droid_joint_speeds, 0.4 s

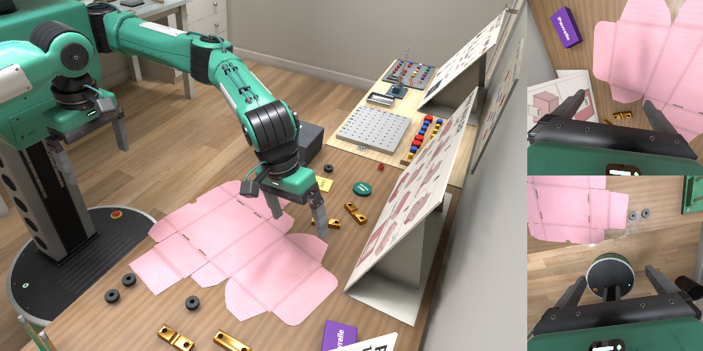R joints 105 40 -84 116 -73 98 -103, 481 -141 210, 0 0 -100, 0 -100 0, 110. L joints 90 0 -82 41 69 -82 -63, 833 8 109, 32 5 -94, -92 26 -30, 110. Torso joints 517. Base. Camera 1023 -470 632, -38 68 -63, 86 51 2

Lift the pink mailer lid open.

[0.01, 0.00, -0.01, 0.00, 0.00, -0.01, 0.00, 0.00, 0.08, -0.10, 0.00, -0.37, 0.42, -0.38, 0.01, 0.00, 0.003, 0.000, 0.000, 0.000]
